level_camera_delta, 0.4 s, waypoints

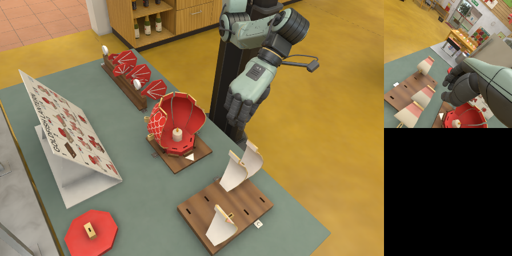R 173 518 520, -6 100 -5, -71 -8 -70, 15, tips 19 39 149, 30 74 150, 8 73 150, -13 49 79. Base. Camera 1584, 4 73 68, 100 -6 0

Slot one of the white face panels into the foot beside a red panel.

R464507356480510479500t500500500i501500500r500500499 B500500500
